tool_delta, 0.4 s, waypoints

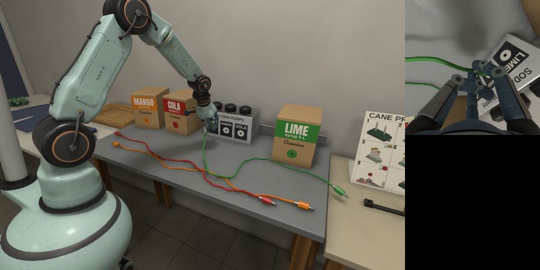R 28 425 932, 18 94 30, 46 -35 82, 18, tips 0 29 102, 13 0 148, -8 3 146. Base. Camera 532, -1 44 90, 100 2 0

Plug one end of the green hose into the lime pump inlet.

R510501509500499503486t500500500i484497493m513497493 B500500500
